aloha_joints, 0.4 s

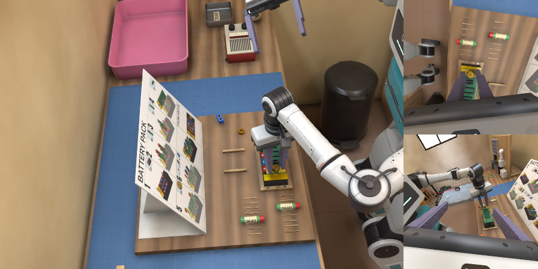R joints 64 46 -36 92 -54 86 -23, 455 -106 363, -12 90 -41, 90 -7 -42, 128. L joints 71 30 -68 93 -106 103 164, 487 143 114, 0 0 -100, 96 28 0, 28. Torso joints 350. Base. Camera 606 1026 1266, 6 -66 -75, -100 1 -9
[1.241, 0.528, -1.185, 1.622, -1.847, 1.792, 2.868, 0.22, 1.112, 0.794, -0.621, 1.601, -0.935, 1.495, -0.394, 1.00, 0.350, 0.000, 0.000, 0.000]

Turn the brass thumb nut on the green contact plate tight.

[1.242, 0.529, -1.185, 1.623, -1.847, 1.791, 2.858, 0.00, 1.112, 0.794, -0.621, 1.601, -0.935, 1.495, -0.394, 1.00, 0.350, 0.000, 0.000, 0.000]
